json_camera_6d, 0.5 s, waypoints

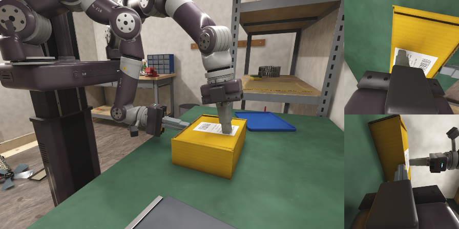R 41 37 565, 94 21 -26, 12 -94 -33, 0. L 145 36 481, 19 96 19, -85 7 53, 0. Base. Camera 1126, -2 -96 -29
{"right": {"position": [0.041, 0.037, 0.565], "rotation": [0.309, -0.282, 0.908, 0.117, -0.937, -0.330], "gripper": 0.000}, "left": {"position": [0.145, 0.036, 0.481], "rotation": [-0.496, 0.260, -0.828, -0.847, 0.067, 0.528], "gripper": 0.000}, "base": [0.000, 0.000, 0.000]}

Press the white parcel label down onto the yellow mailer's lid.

{"right": {"position": [0.041, 0.038, 0.565], "rotation": [0.317, -0.281, 0.906, 0.121, -0.935, -0.333], "gripper": 0.000}, "left": {"position": [0.086, 0.033, 0.517], "rotation": [-0.496, 0.264, -0.827, -0.849, 0.050, 0.525], "gripper": 0.000}, "base": [0.001, 0.000, 0.000]}
